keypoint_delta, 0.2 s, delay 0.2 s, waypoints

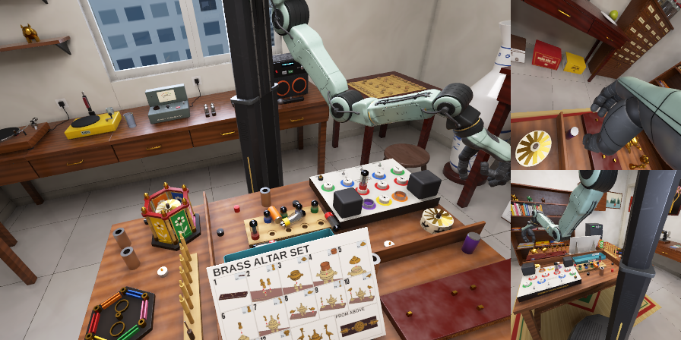R 598 535 648, 0 100 0, 89 0 -45, 48, tips 19 23 148, 31 90 150, 8 90 150, -13 48 80. Base. Camera 818, -6 56 82, 99 10 0

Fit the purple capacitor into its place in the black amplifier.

R500538500495499501503499497t500500500i500500499m500501500r500500499 B500500500
